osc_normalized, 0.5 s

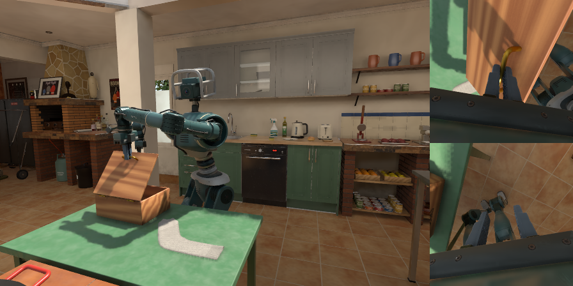R 298 -254 202, 0 0 -100, -25 -97 0, 43. L 442 91 285, -6 -4 -100, -83 -55 7, 8. Base. Camera 705 1306 498, -52 -84 -13, -85 53 -1

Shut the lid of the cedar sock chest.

[0.000, 0.000, 0.000, 0.000, 0.000, 0.000, 0.22, -0.378, -0.242, -0.427, 0.041, -0.062, 0.002, 0.91, 0.000, 0.000, 0.000]
